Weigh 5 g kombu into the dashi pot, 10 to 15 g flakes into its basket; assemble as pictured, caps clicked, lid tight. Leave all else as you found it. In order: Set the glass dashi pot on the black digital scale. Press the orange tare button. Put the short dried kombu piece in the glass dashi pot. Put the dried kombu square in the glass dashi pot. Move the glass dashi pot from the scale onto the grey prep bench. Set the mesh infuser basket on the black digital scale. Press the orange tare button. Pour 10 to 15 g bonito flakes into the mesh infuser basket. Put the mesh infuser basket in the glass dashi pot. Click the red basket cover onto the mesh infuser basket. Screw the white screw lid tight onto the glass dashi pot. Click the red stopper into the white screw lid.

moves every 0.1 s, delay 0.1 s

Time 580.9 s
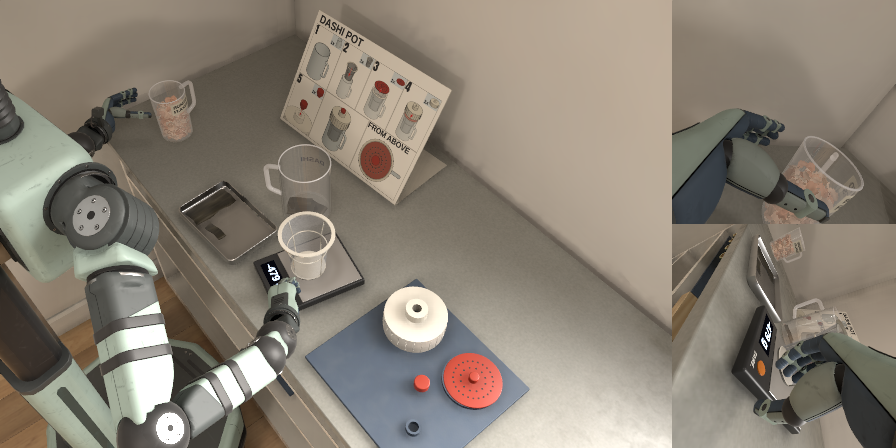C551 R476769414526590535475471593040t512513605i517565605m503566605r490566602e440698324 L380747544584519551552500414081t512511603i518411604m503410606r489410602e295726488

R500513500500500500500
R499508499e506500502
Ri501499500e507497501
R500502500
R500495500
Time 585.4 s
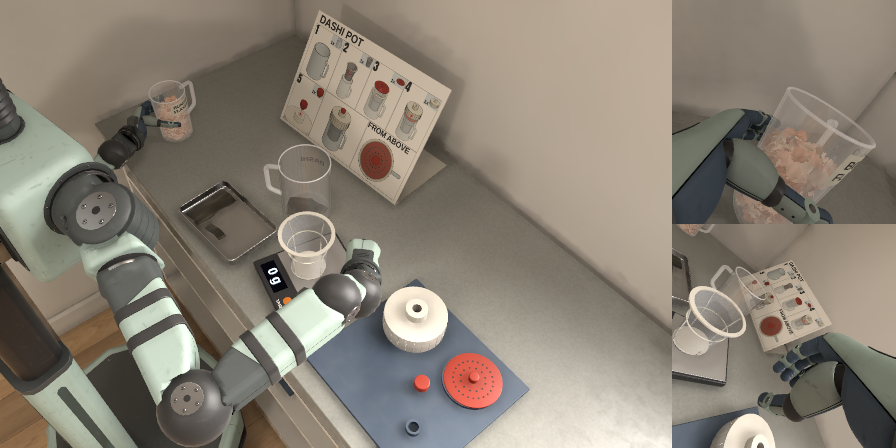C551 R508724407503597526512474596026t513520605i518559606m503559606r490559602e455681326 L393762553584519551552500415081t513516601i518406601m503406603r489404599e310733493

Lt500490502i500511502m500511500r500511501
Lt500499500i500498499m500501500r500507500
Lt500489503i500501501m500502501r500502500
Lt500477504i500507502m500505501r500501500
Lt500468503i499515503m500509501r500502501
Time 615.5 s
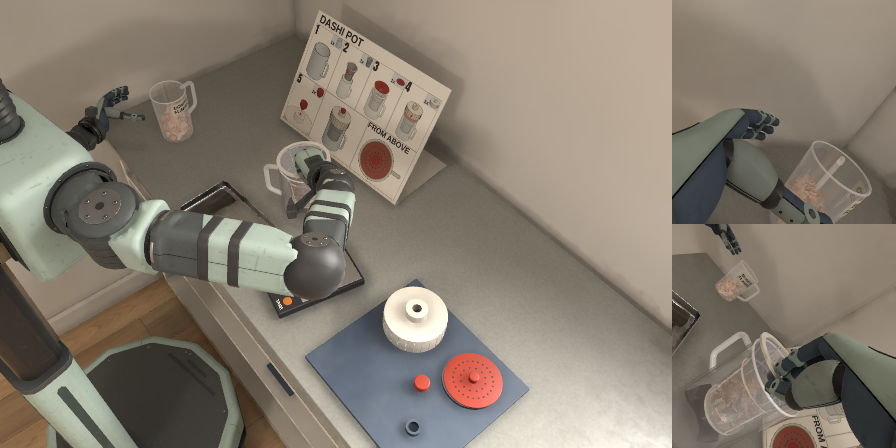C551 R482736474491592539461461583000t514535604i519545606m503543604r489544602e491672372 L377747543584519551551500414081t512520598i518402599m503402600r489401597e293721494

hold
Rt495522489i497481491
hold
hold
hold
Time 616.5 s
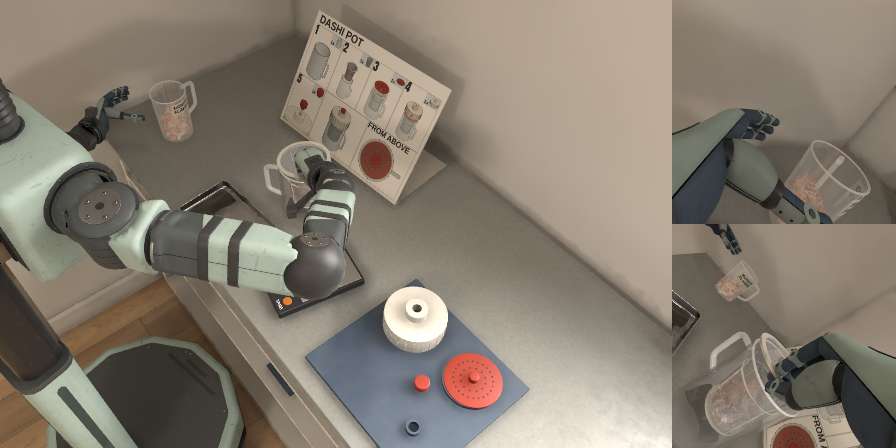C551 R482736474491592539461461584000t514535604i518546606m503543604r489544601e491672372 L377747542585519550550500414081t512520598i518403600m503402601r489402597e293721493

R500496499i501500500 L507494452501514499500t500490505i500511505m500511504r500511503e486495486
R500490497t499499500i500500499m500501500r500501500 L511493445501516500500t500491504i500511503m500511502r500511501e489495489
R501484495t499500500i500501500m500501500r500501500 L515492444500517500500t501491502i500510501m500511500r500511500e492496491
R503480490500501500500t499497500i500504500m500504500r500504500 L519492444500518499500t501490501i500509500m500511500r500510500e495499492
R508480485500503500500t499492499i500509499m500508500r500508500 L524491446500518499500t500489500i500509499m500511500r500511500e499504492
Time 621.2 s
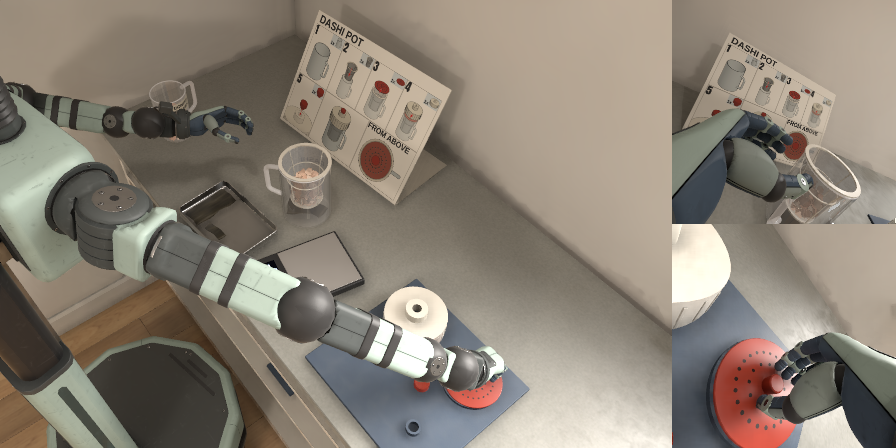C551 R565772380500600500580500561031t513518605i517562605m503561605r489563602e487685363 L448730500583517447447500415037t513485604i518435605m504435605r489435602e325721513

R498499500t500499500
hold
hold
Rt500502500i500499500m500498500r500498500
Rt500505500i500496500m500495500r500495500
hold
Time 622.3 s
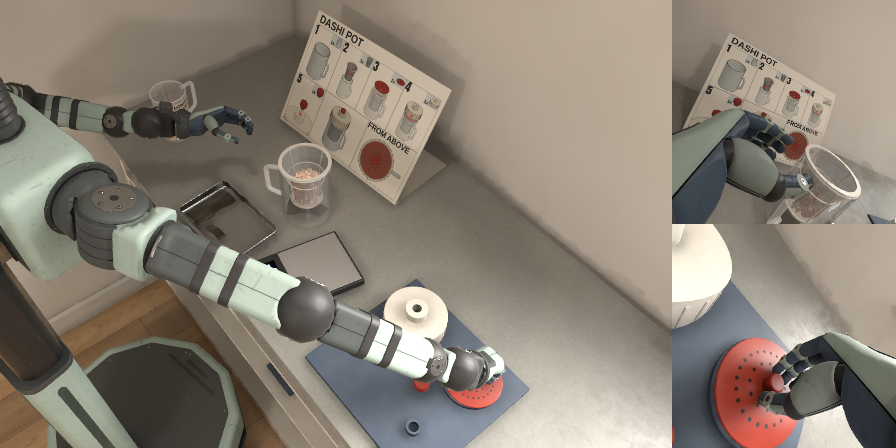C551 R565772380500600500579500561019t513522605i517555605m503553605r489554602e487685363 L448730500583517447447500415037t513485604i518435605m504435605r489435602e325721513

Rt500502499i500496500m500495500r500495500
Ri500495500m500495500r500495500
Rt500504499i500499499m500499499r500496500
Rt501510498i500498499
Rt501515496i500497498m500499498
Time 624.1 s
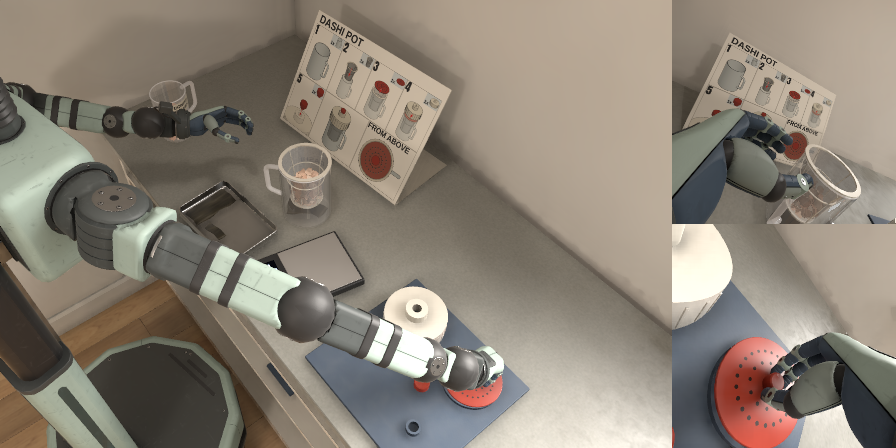C551 R565772380500600500579500561012t513526604i518552605m503548605r489546602e487685363 L448730500583517447447500415037t513485604i518435605m504435605r489435602e325721513

R499481500
R501471503
R503463508500499500500
R502455518500498500500e498481492
R499451529500497500500e498483493
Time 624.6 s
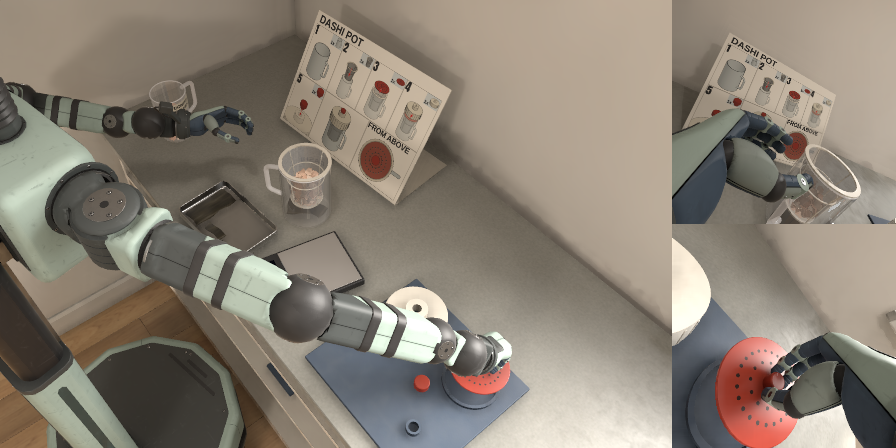C551 R567759382500600500579500562012t513526604i518553605m503549605r489546602e486677359 L448730500583517447447500415037t513485604i518435605m504435605r489435602e325721513

R491454540500496501500
R483460546500496501500
R477466549500497501500
R473472550500497500500
R469477551500497500500
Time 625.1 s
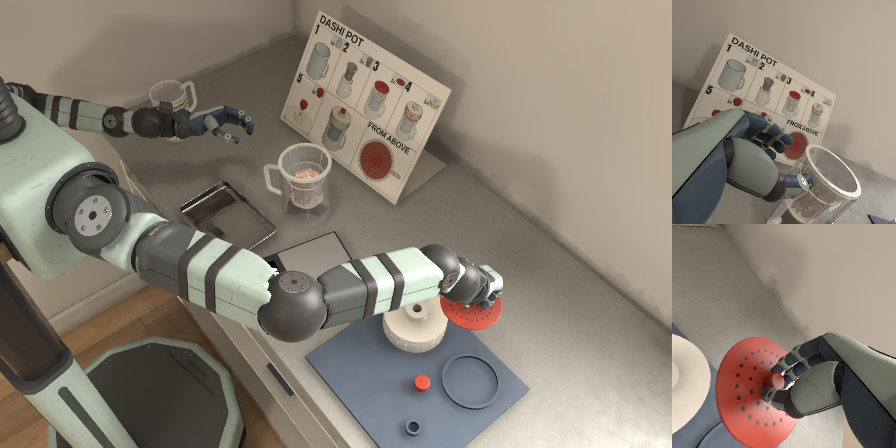C551 R560737404500600500575500566012t513526604i518553605m503549605r489546602e484670355 L448730500583517447447500415037t513485604i518435605m504435605r489435602e325721513

R466481551500497500500
R465484551501496500500
R464486550501496501500
R462488549500497501500t500510497i499493498
R460489549500497500500
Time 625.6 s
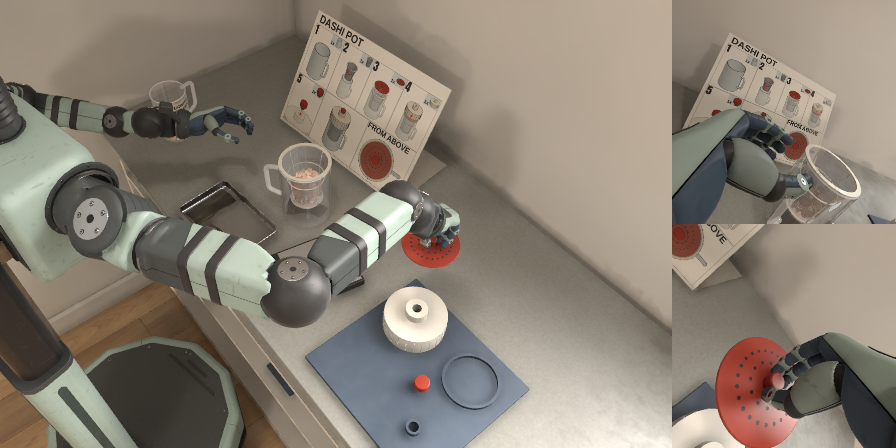C551 R542729431500600500570500571012t513526604i518553605m503549605r489546602e485666358 L448730500583517447447500415037t513485604i518435605m504435605r489435602e325721513

R459491548500497500500e508488525
R458492547500496500500e508489528
R457494546500496500500
R456494545500497500500
R454495543500497500500
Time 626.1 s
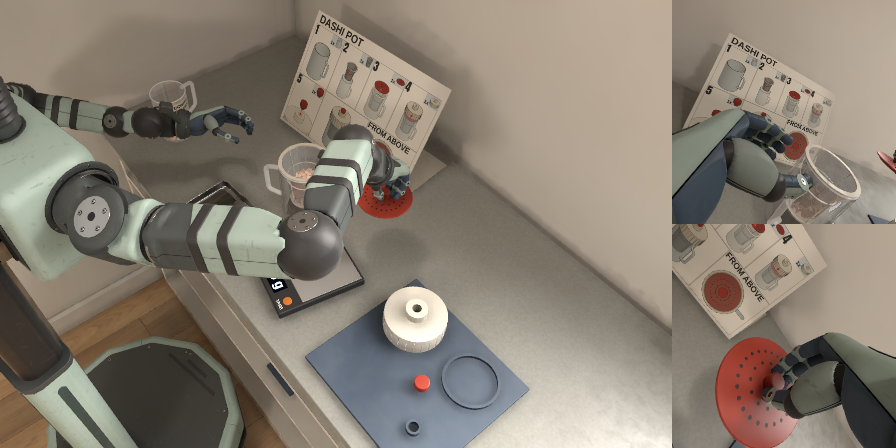C551 R520725457500600500566500575012t513526604i517553605m503549605r489546602e489659371 L448730500583517447447500415037t513485604i518435605m504435605r489435602e325721513

R452495541501496500500
R452496536501497500500e500489538
R453496529500497500500e498491537
R462497519
R474497510500498500500
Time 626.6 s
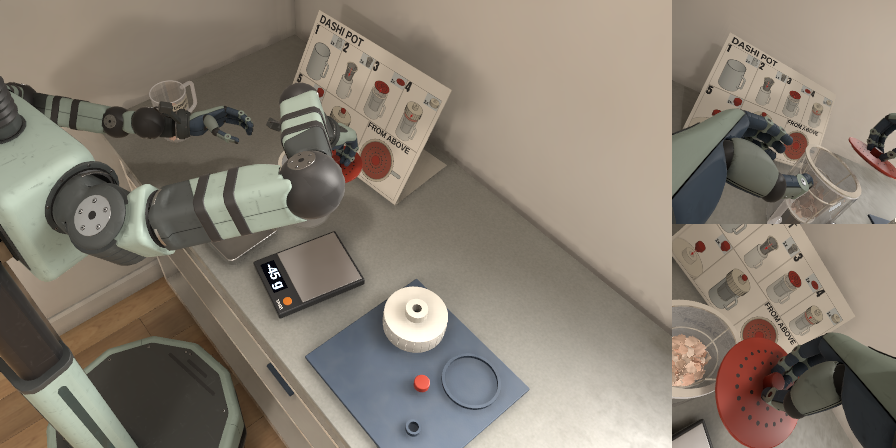C551 R496724476500600500561500579012t513526604i517553605m503549605r489546602e490652391 L448730500583517447447500415037t513485604i518435605m504435605r489435602e325721513

R487498503 L499499499
hold
hold
hold
hold
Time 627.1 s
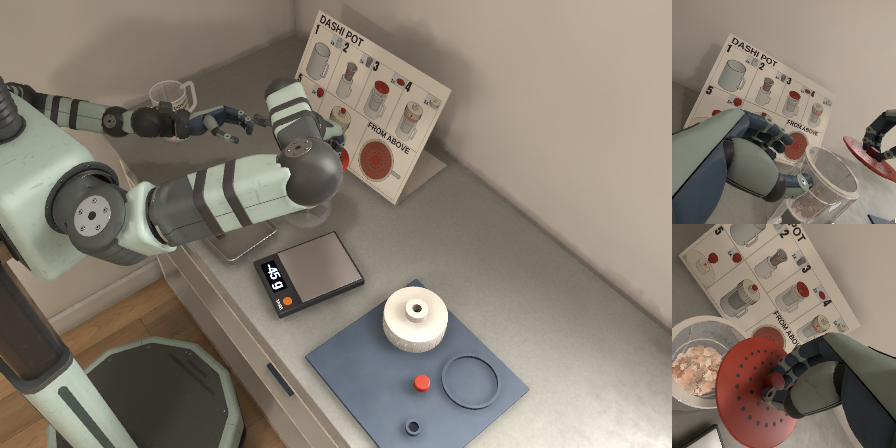C551 R491724477500600500560500580012t513526604i517553605m503549605r489546602e489650395 L448730500583517447447500415037t513485604i518435605m504435605r489435602e325721513

hold
R493502506
R486506512
R480510518
R478513520
R481515516
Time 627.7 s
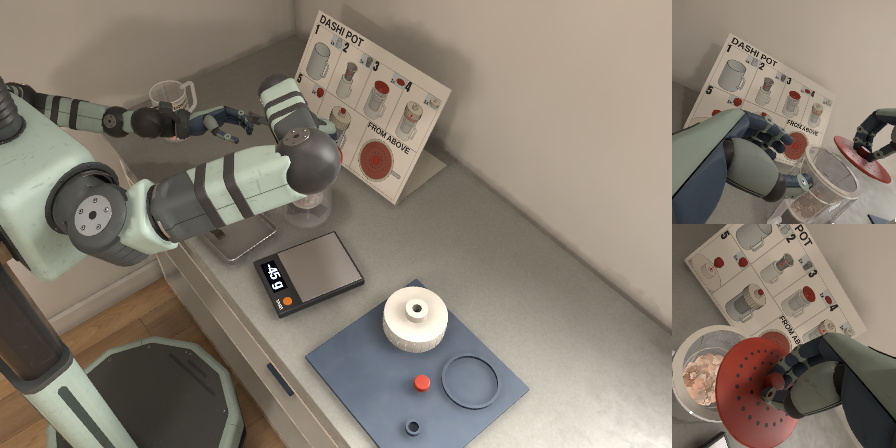C551 R487726482500600500560500580012t513526604i517553605m503549605r489546602e488650402 L448730500583517447447500415037t513485604i518435605m504435605r489435602e325721513

R487516510
R494514504
R498512500m501496498
R500510499e502510503
R500510499
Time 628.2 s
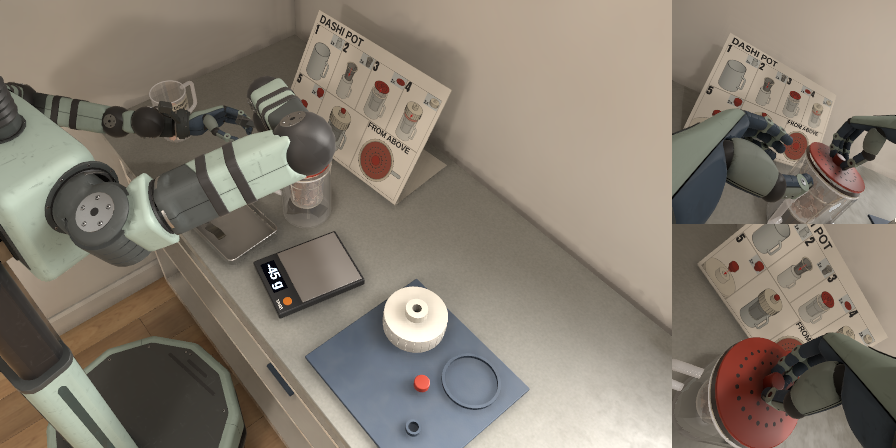C551 R481734487500600500560500580012t513526604i517553605m503549605r489546602e487653411 L447730500583517447447500415037t513485604i518435605m504435605r489435602e325721513

R500509499
R499512498
R500513498
R500513498t501512497i500494498m500497499
R500512498
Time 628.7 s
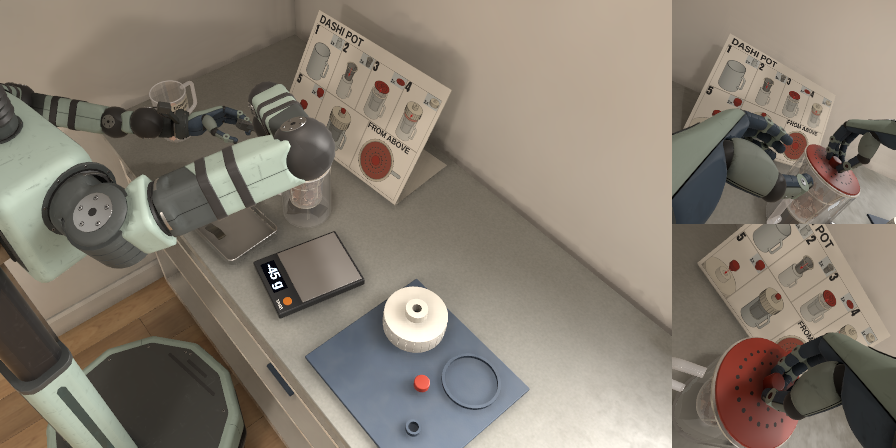C551 R481736487500600501561499580012t512526604i517552605m503548605r489546602e488655411 L447730500583517447447500415037t513485604i518435605m504435605r489435602e325721513

R500509498
R500504498
R500500498499500499500
R499499498
R499499498
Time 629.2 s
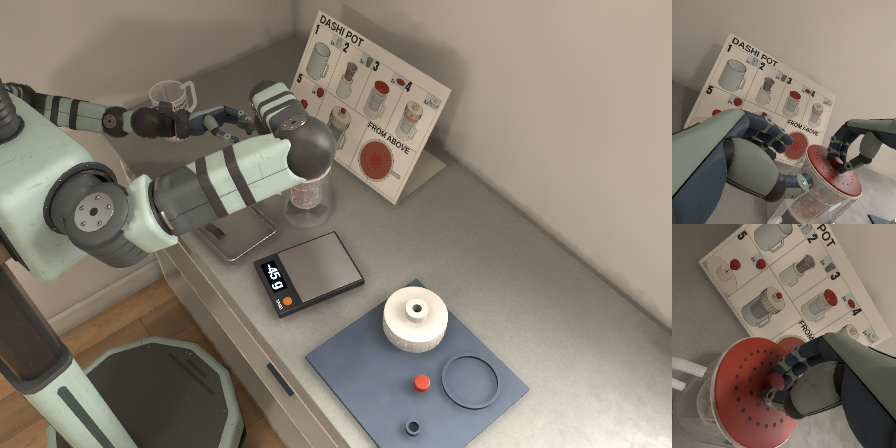C551 R481736487500600500561500580012t513526604i518552605m503548605r489546602e487654411 L448731500583517447447500415037t513485604i518435605m504435605r489435602e325721513

hold
hold
hold
hold
R500499499
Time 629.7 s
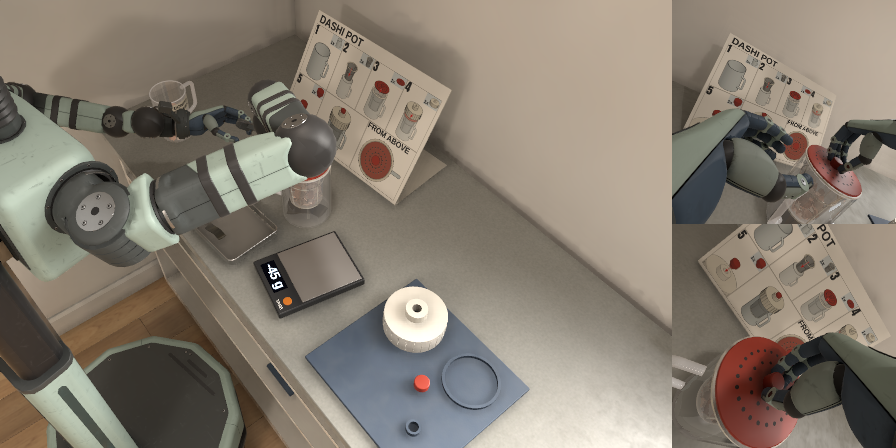C551 R481735487501600500561500580012t513527604i518553605m503549605r489546602e487654411 L447730500583517447447500415037t513485604i518435605m504435605r489435602e325721513

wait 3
Rt500505498i500497499m500498499
Rt500501500i500499500m500499500
Rt500499500i500501500m500501500r500501500
hold
Rt500499500i500501500m500502500r500502500
Ri500501500r500502500
Rt500495500i500505500m500506500r500506500
Rt500492500i500509500m500511500r500512500
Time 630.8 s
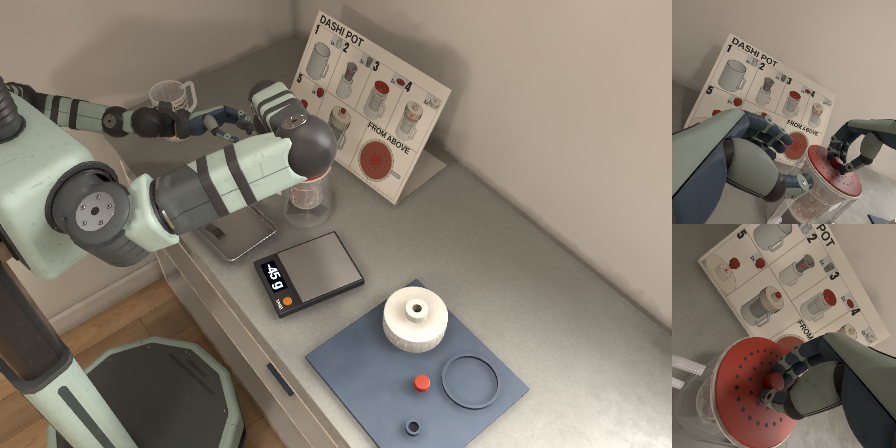C551 R481735487501600500561500580016t512524604i518555605m503551605r489548602e487654411 L447730500583517447447500415037t513485604i518435605m504435605r489435602e325721513

Rt500490500i500511500m500513500r500517500
Rt500489500i500512500m500513500
Rt500489500i500512500m500512500r500513500
Rt500490500i500510500m500510500r500512500
hold
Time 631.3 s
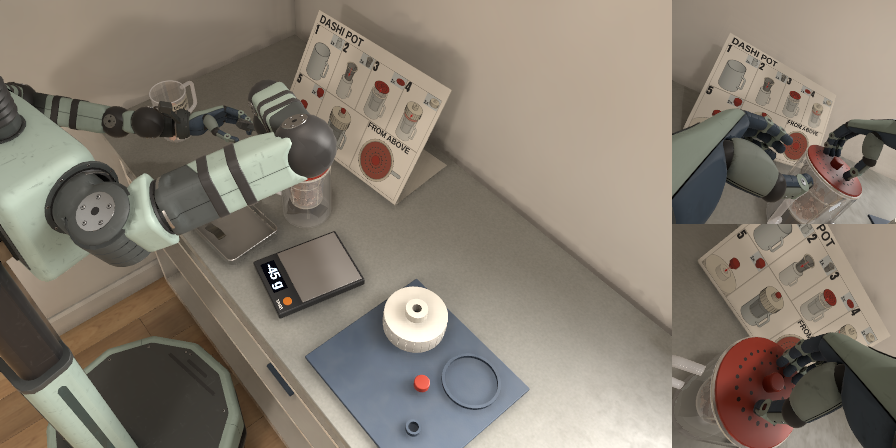C551 R481735487501600500561500580046t512511605i518570605m503568605r489566602e487654411 L447730500583517447447500415037t513485604i518435605m504435605r489435602e325721513

Ri500501500
hold
hold
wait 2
R499494498
R499484498
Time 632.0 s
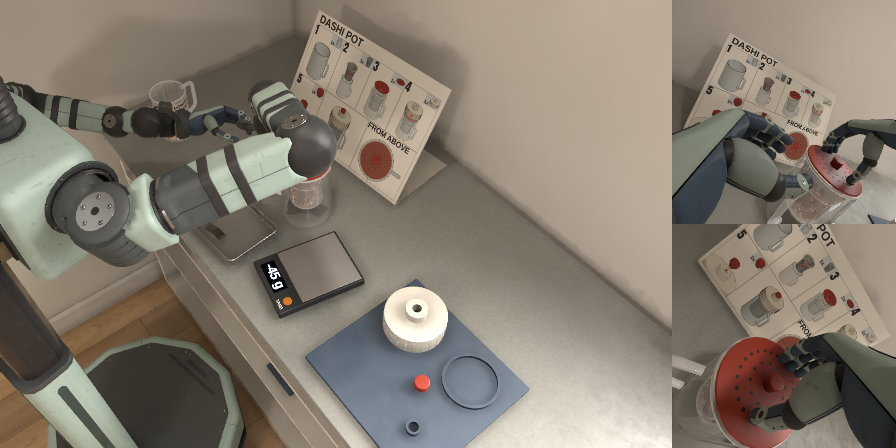C551 R481735487501600500561500580057t512504605i518575605m503574605r489575602e487654411 L447730500583517447447500415037t513485604i518435605m504435605r489435602e325721513

R502476496500499500500
R506473490500496500500
R515479477500492500500e508499461
R527490462500487501500e512512439
R535501451500483501500e509521428
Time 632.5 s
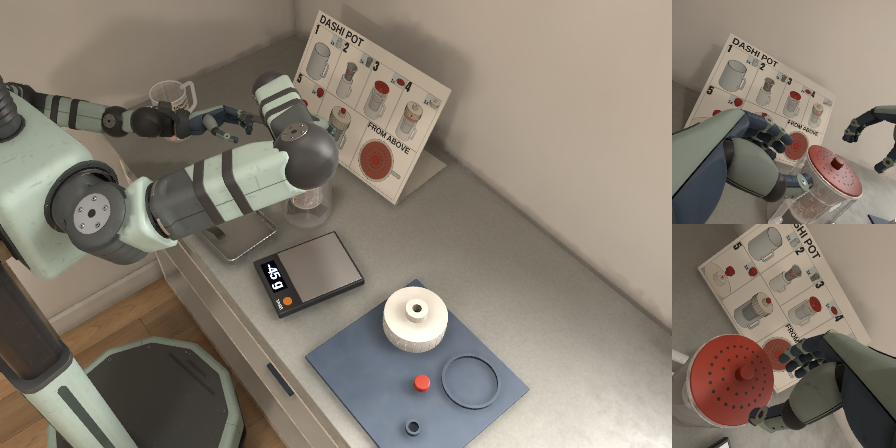C551 R486725481501600500554500584057t512504605i518575605m503574605r489575602e488650401 L447730500583517447447500415037t513485604i518435605m504435605r489435602e325721513

R537507447500481500500e502525427
R537510447501481500500
R536511448500481500500
R535513449500481500500
R535514450500481500500
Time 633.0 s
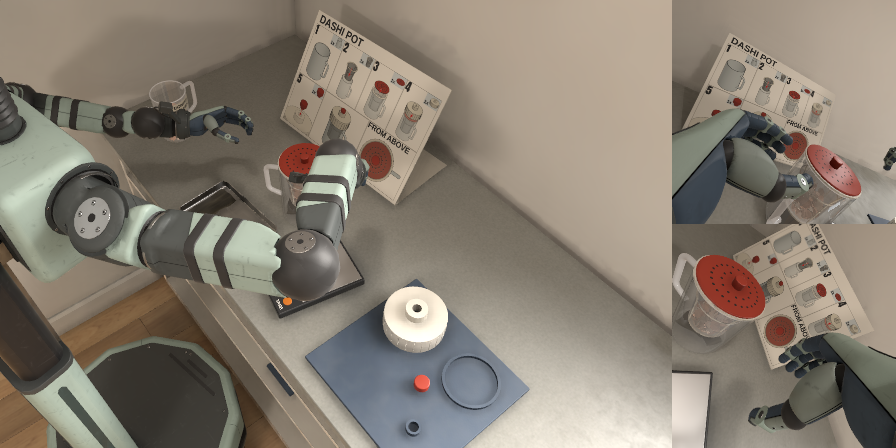C551 R506729453500600500523500597057t512504605i518575605m503574605r489575602e488662366 L448730500583517447447500415037t513485604i518435605m504435605r489435602e325721513

R535516450500481499500
R535517450500481499500
R535518450500481500500
R534519451500481500500
R532521453499481499500
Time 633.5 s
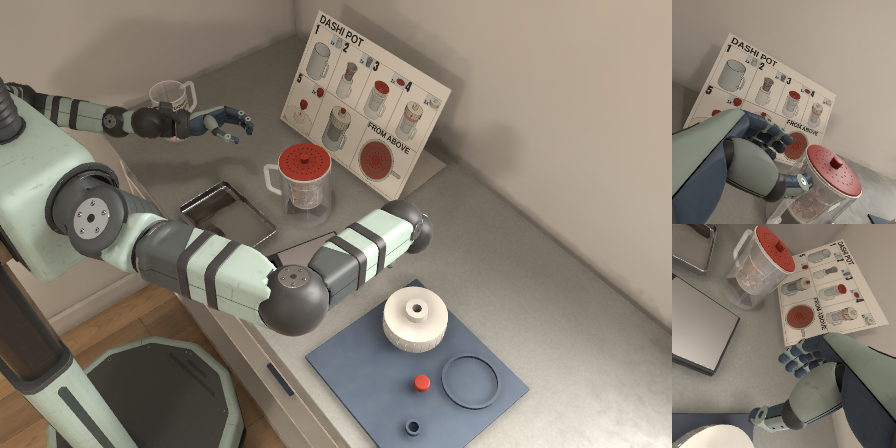C551 R526738426499600501488499599057t512504605i518575605m503574605r489575602e485668356 L448730500583517447447500415037t513485604i518435605m504435605r489435602e325721513

R531523456499482499500
R525521465500486499500
R515516477500490499500
R507510487500494499500
hold
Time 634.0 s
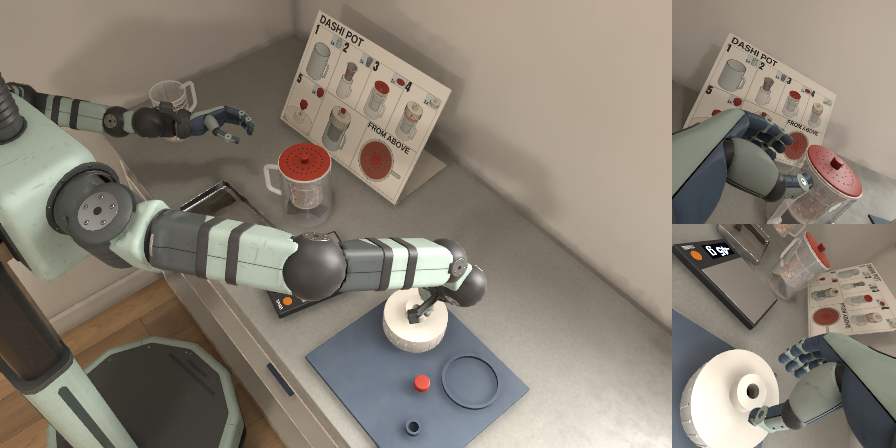C551 R539749409500600501463499593057t512504605i518575605m503574605r489575602e490669370 L448730500583517447447500415037t513485604i518435605m504435605r489435602e325721513

hold
hold
hold
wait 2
R498499501
hold
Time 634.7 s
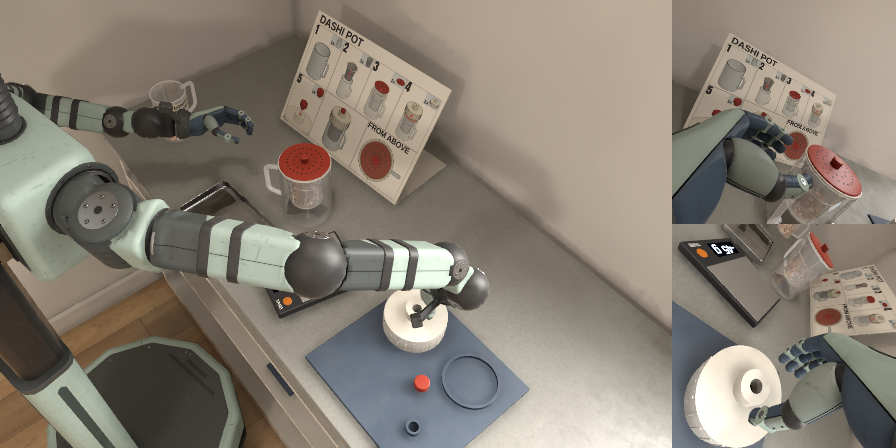C551 R539750408500600501462500592057t512504605i518575605m503574605r489575602e490670371 L448730500583517447447500415037t513485604i518435605m504435605r489435602e325721513

hold
hold
R497507501 L500509499
R496516503499500500500 L502519499
R496523503 L504530499
R497525503 L505536498e509514488
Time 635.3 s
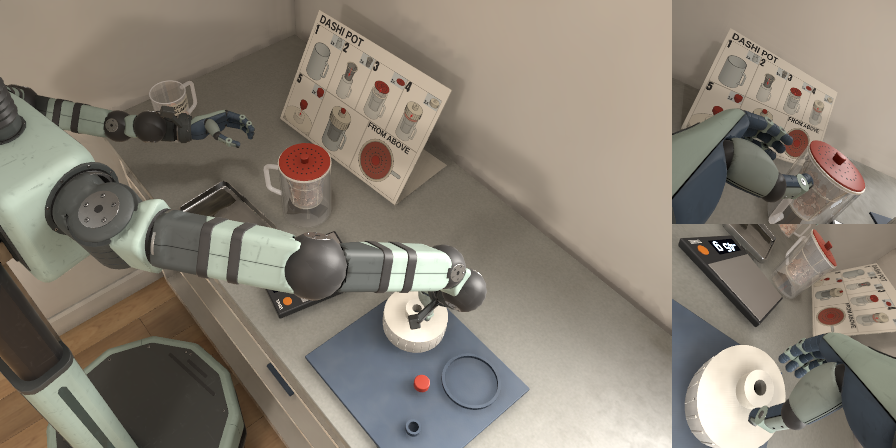C551 R538754409500600500462500592057t512504605i518575605m503574605r489575602e491672372 L448734500583517447447500415037t513485604i518435605m504435605r489435602e325723512

R498521502 L508538496e513516485
R498514501 L511535493e517516485
R498507500 L515525490e520513487
L517515488e521510489
L516508490e519507492
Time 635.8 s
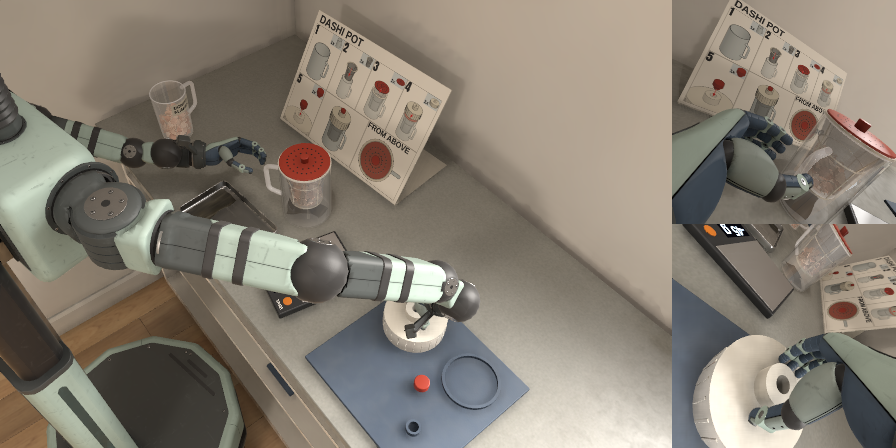C551 R538764410500600500462500592057t512504605i518575605m503574605r489575602e491678374 L454752497583517447446500416037t513485604i518435605m504435605r489435602e333730505

L512505492e515506494
L506502495e509503496
Le504501499
hold
hold
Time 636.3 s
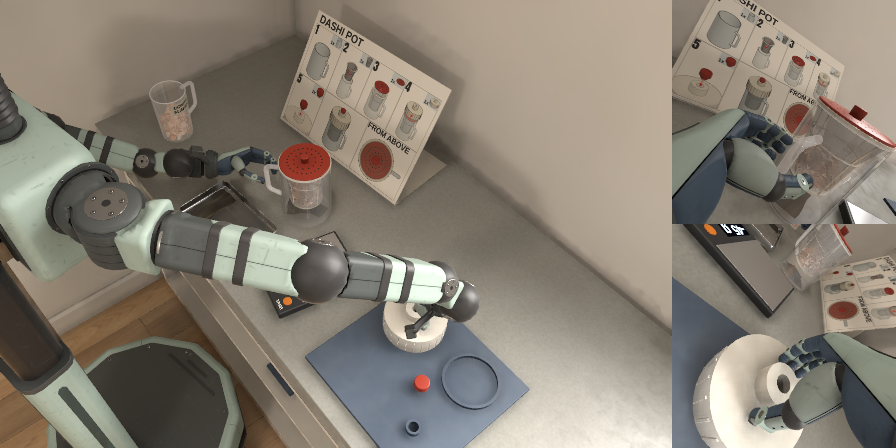C551 R538764410500600500462500592057t512504605i518575605m503574605r489575602e491678374 L460755493583517447447500415037t513485604i518435605m504435605r489435602e339733502

hold
L499499500
Rt500503500i500496500m500497500r500497500 Lt500496500i500503500m500503500r500503500
Rt500505500i500495500m500495500r500495500 Lt500495500i500505500m500505500r500505500
Ri500495500m500495500 Lt500495500i500505500
Rt500504500i500495500m500495500r500495500 Lt500496500i500505500m500504500r500505500
Rt500504500i500495500m500495500r500495500 Lt500496500i500505500m500504500r500505500
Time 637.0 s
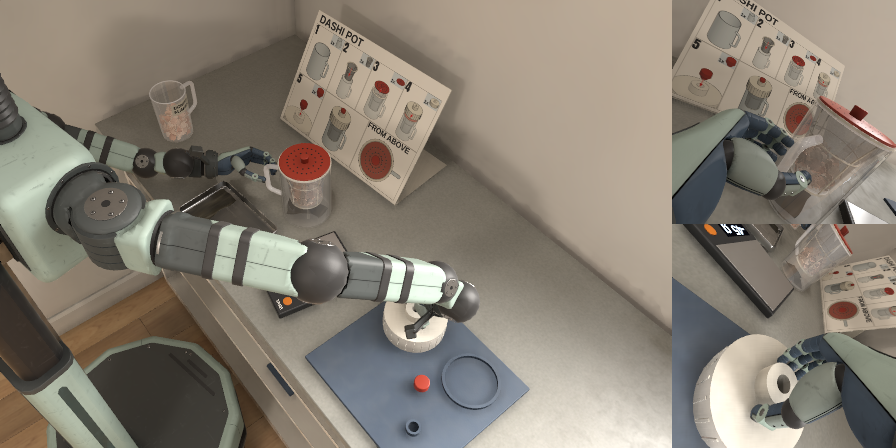C551 R538764410500600500462500592049t512508605i518570605m503570605r489571602e491678374 L460755493583517447447500415029t513481604i518440605m504439605r489439602e339733503

Rt500504500i500495500m500495500r500495500 Lt500496500i500505500m500504500r500505500
Rt500504500i500495500m500495500r500495500 Lt500496500i500505500m500504500r500505500
Rt500504500i500495500m500499500r500495500 Lt500496500i500505500m500504500r500505500
Rt500499500i500498500r500495500 Lt500496500i500505500m500504500r500505500
Rt501519496i500491498m501494498r500495500 Lt500495500i500505500m500504500r500505500
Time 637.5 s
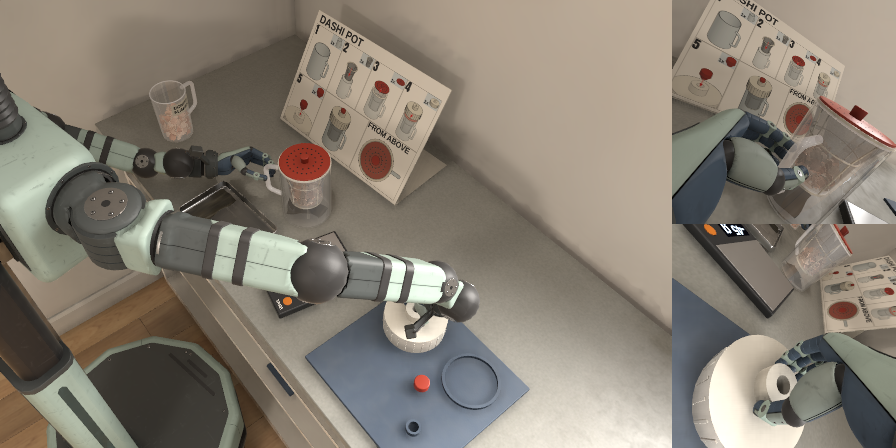C551 R538764410500600500462500592040t512512605i518564605m503565606r489564602e491678374 L460755493583517447447500415017t513476605i518447605m504445605r489447602e339733503

Rt503536489i499481495m501488497 Lt500495500i500505500m500505500r500505500
Rt504536488i499481495m500488497 Lt499495500i500506500m500505500r500505500
Rt504535487i499479494m500486496r500498500 Lt499495500i500506500m500505500r500499500
Ri499478494m500485496r500497500 Lt500498500i500505500m500505500
Rm501485496 Lt500497499i500503499m500501500r500502499
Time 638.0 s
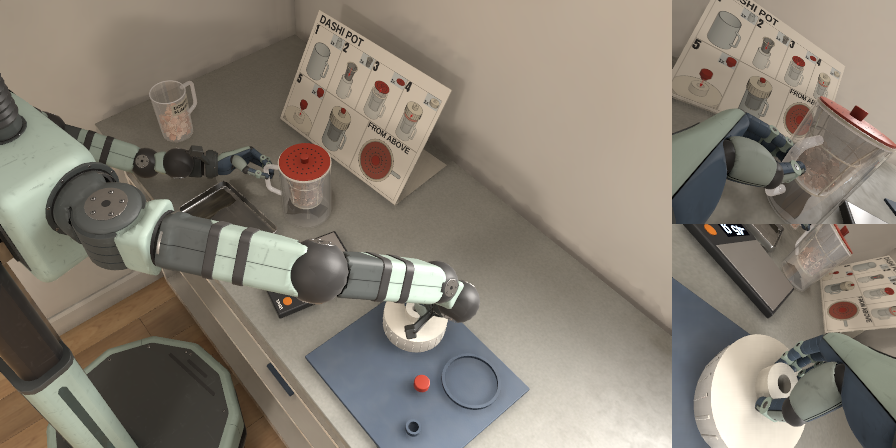C551 R538764410500600500462500592035t513516604i518563605m503565605r489559602e491678374 L460755493583517448447500415005t513470605i518454606m504452605r489451603e339733503

Rr501494498 Lt502479491i499513494m500505497r501503499
Lt505463478i498522487m500509494r501505498
Lt508454466i497528482m501512493r501506497
Rt501535487r500497499 Lt508456467
L498499501500500500500t507459469m500511494
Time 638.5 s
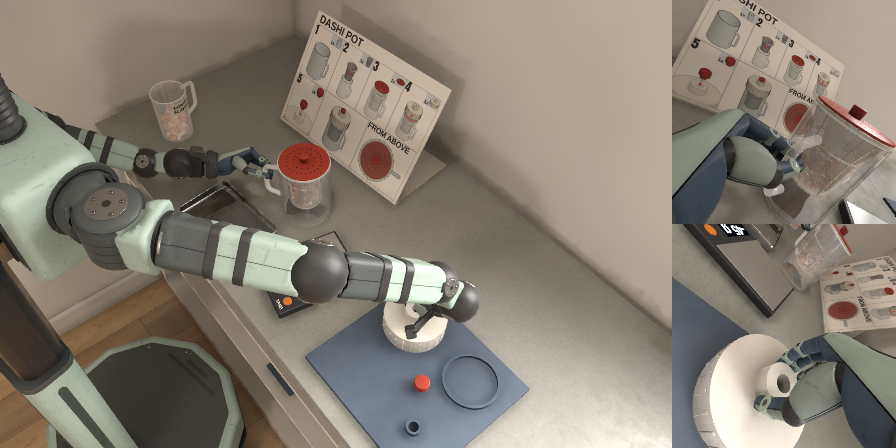C551 R538764410500600500462500592035t515516604i518563605m503564605r489556602e491678374 L460755493583517447446500416000t513467603i518458605m504455604r490452601e339733503

Lt507462472r501508497
Lt507463472
Li497526484m501510494
Rt500535487 Lt508462472
hold
